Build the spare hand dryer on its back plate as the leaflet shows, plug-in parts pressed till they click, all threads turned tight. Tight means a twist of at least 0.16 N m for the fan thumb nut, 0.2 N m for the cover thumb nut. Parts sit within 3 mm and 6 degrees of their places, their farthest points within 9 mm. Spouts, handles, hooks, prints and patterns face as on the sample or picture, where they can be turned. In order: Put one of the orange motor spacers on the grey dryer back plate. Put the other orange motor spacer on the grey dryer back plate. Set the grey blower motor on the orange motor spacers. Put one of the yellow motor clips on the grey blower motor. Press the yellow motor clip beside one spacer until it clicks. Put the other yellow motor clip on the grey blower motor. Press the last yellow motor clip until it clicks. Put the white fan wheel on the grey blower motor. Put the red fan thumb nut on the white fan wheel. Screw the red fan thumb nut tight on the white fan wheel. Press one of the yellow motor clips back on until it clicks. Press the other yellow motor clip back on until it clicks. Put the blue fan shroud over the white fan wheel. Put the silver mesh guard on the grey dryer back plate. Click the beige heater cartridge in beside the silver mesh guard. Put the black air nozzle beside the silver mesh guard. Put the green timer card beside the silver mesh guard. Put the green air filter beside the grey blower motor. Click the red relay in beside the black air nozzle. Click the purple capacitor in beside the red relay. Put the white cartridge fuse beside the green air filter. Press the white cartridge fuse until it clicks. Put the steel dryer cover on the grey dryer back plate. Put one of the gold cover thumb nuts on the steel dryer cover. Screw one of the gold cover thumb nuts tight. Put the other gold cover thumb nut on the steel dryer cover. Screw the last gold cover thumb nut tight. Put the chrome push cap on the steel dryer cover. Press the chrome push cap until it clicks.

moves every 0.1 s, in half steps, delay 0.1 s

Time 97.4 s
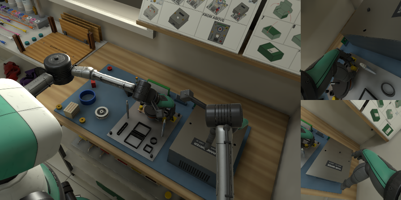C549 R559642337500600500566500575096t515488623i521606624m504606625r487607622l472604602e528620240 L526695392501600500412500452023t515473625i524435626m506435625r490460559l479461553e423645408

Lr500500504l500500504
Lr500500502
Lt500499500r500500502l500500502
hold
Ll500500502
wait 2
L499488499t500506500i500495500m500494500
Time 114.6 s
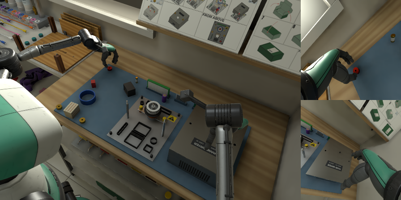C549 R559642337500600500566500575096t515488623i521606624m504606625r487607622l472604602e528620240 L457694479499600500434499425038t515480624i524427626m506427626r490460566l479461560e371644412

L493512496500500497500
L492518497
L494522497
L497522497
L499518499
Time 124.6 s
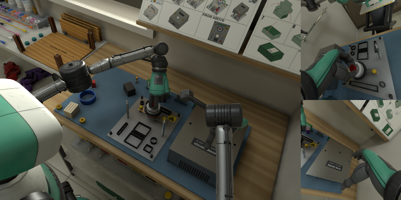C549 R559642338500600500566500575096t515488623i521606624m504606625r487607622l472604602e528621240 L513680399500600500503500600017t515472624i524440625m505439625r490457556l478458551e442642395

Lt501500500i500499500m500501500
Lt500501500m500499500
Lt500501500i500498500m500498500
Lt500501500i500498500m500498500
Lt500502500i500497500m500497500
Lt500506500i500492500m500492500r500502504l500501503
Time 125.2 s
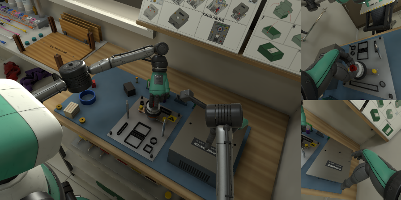C549 R559642337500600500566500575096t515488623i521606624m504606625r487607622l472604602e528621240 L513680399500600500503500600021t515474625i524438625m506437626r490457556l478458551e442642395

Lt500504500r500501503
Lt500501500i499494500r500502507l501502506
Lr500500504l500501503
L499498499500486500500r500500504l500500503
L499498499500462500500m501500499r500500502l500500502e454508541
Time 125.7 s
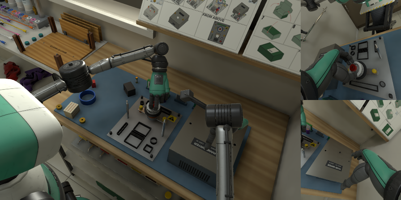C549 R559642337500600500566500575096t515488623i521606624m504606625r487607622l472604602e528621240 L513680399500600500502500600033t515477624i524429625m506429626r490459562l478460556e441642396

L499498501500434500500r500500502
L499498501500412500500
L499498499500398500500r500500502l501500501
L499498499500392500500r500501501e398504547
L500498497499392499500r500501501
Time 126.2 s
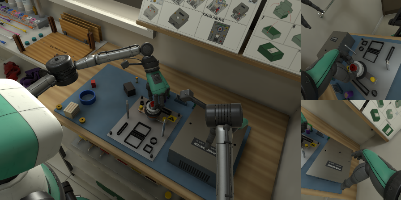C549 R559642338500600500566500575096t515488623i521606624m504606625r487607622l472604602e528621240 L513680399499600501437498578032t515477624i523429625m507429625r490459565l478460558e418646410

L500498497499394499500r500501501l500501501
L500500497499394499500
L500500500501392499500
L500498500501392499500e497470500
L501498499500394500500
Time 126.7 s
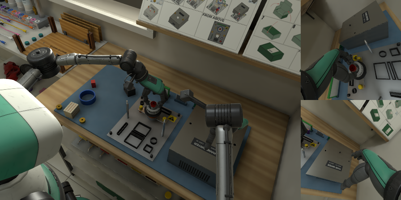C549 R559642337500600500566500575096t515488623i521606624m504606625r487607622l472604602e528621240 L513680399499600501400499493032t515477624i523429625m507429625r490460566l478461560e407641414

L501500499500394500500
L501502501501392501500e566480479
L501498501501392501500
L501498501501392501500
L500498500501400501500e579492461
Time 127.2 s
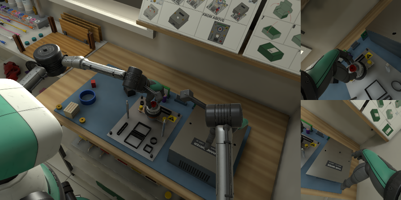C549 R559642338500600500566500575096t515488623i521606624m504606625r487607622l472604602e528621240 L513679399500600500448500415032t515477624i523429625m507429625r490460566l478461560e422637408

L499500499501416501500
L499500499501444501500e545486471
L499500499500474503500
hold
hold
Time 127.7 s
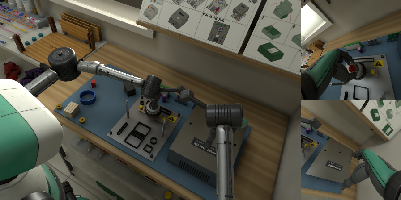C549 R559642337500600500566500575096t515488623i521606624m504606625r487607622l472604602e528621240 L514679399500600500497500400032t515477624i523429625m507429625r490460566l478461560e432634402

hold
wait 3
L497502500
L496504498t500497500i500503500m500502500
Lt500495500i500505500m500504500
Li500505500
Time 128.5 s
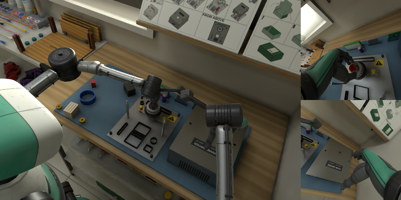C549 R559642337500600500566500575096t515488623i521606624m504606625r487607622l472604602e528621240 L513680399500600500497500400030t516476624i523430625m507430625r490460566l478461560e432635402

Lt499495500i500505500m500504500
Lt499495500i500505500m500504500
Lt499498500i500505500m500504500
Lt500501500i500501500m500504501
Lt500497499i500502499m499500500
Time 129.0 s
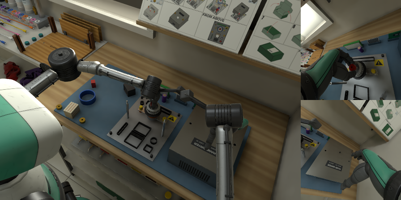C549 R559642337500600500566500575096t515488623i521606624m504606625r487607622l472604602e528621240 L513680399500600500497500400020t515472625i524437626m507436625r490460566l478461560e432635402

Lt501488497i499504499m500502499r500500499l501500499
Lt502481495i499508498m500505497r500500497l501500497
Lt501480494i499509497m500507497
L499502499i499510497m499508497r500500497
L499504499500504500500r500500497l501500497
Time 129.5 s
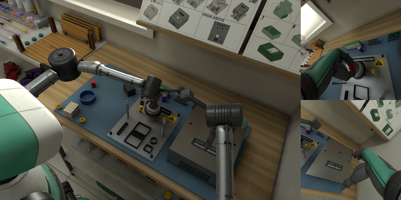C549 R559642337500600500566500575096t515488623i521606624m504606625r487607622l472604602e528621240 L513680399500600500497500400017t516469624i524437626m507436625r490460564l479461557e432635402

L499504501500522500500t501482494i498510497m500509497
L499502501500546500500t501480493i498511496m500509496r500500497
L499502501500570500500r500500497l500500498
L497504500500586500500l500500498e427502536
L496502501499594499500i498510497r500499497l500499498
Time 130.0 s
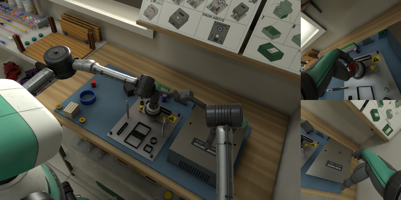C549 R559642337500600500566500575096t515488623i521606624m504606625r487607622l472604602e528621240 L513680399500600501461500408016t515469624i524438625m506437625r490460559l479461554e422635408

L496502501497596500500
L499502501500596500500e436514522
L499502501500596500500
L499502501499596499500r499499499l500499499
L498502504499596499500
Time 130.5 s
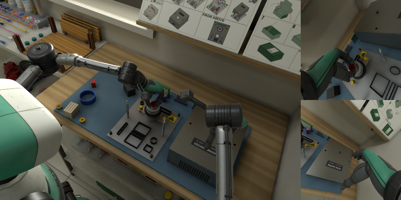C549 R559642337500600500566500575096t515488623i521606624m504606625r487607622l472604602e528621240 L513680399499600501405499469016t515469624i524438625m506437625r491459557l479460552e407639413

L498500504499596499500
L500500503497596500500e518518496
L500500503497596500500t501481494r500498499l500499500
L501500501499596499500
L500500500499596499500
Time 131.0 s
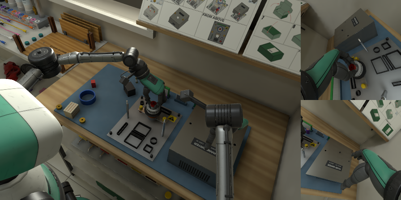C549 R559642337500600500566500575096t515488623i521606624m504606625r487607622l472604602e528621240 L513680400499600501414499551016t515469624i524437625m506436625r490458556l478459551e413644412

L500500500499596499500
L501500501500596500500e592490454
L501500501500594500500
L500500500500580500500
L501500499500562500500
